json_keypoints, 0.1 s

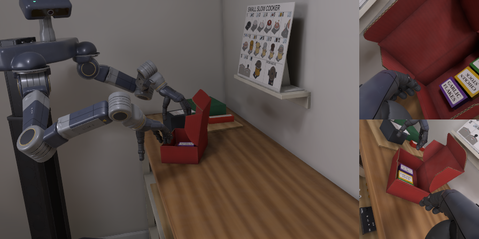R 536 -267 986, 6 17 -98, 34 93 18, 96, tips 15 -12 123, 21 105 124, 4 106 125, -13 107 122, -28 104 102. L 525 101 989, 1 1 -100, -100 0 -1, 81, tips 15 2 125, 21 -95 126, 4 -95 126, -13 -96 122, -27 -95 107. Base. Camera 933 -1383 1421, -25 93 -28, 97 24 -6
{"right": {"points": [528.7, -287.4, 1104.2, 516.5, -321.0, 975.8, 555.3, -213.6, 996.4], "thumb": [15.1, -12.1, 123.0], "index": [21.2, 105.5, 124.1], "middle": [3.9, 106.4, 125.2], "ring": [-12.6, 107.1, 121.7], "little": [-28.2, 104.3, 101.8]}, "left": {"points": [523.5, 100.0, 1108.7, 474.2, 100.5, 988.2, 575.5, 100.9, 989.3], "thumb": [15.1, 1.6, 124.6], "index": [20.9, -94.9, 125.8], "middle": [4.0, -94.7, 125.6], "ring": [-12.8, -95.7, 121.6], "little": [-27.1, -95.4, 106.8]}, "base": [0.0, 0.0, 0.000]}

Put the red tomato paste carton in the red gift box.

{"right": {"points": [529.3, -286.7, 1104.1, 517.0, -320.4, 975.7, 555.9, -213.1, 996.2], "thumb": [15.1, -11.3, 123.4], "index": [21.1, 105.5, 124.1], "middle": [4.0, 106.7, 124.8], "ring": [-12.6, 107.3, 121.6], "little": [-28.1, 103.9, 102.2]}, "left": {"points": [519.9, 158.6, 1112.2, 469.5, 162.4, 992.2, 570.8, 158.5, 992.3], "thumb": [15.2, 1.5, 124.6], "middle": [4.0, -94.9, 125.7], "ring": [-12.9, -95.9, 121.6], "little": [-27.3, -96.5, 106.7]}, "base": [-0.1, 0.0, 0.000]}
